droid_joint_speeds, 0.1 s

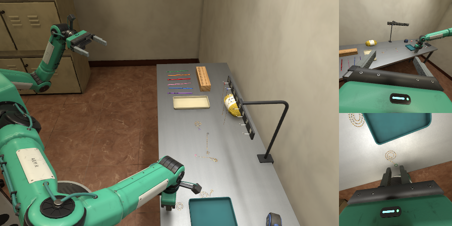R joints 43 107 -70 110 -86 62 58, 340 -631 30, 0 1 -100, -80 -60 -1, 25. L joints 47 20 -22 119 -98 68 -13, 542 8 355, 22 -96 -17, -97 -22 -1, 110. Torso joints 578. Camera 12 -923 865, 56 50 -66, 67 -74 0

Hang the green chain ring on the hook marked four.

[-0.03, 0.00, -0.06, 0.01, -0.03, -0.09, 0.01, 0.84, 0.00, 0.00, 0.00, 0.00, 0.00, 0.00, 0.00, 0.00, 0.000]
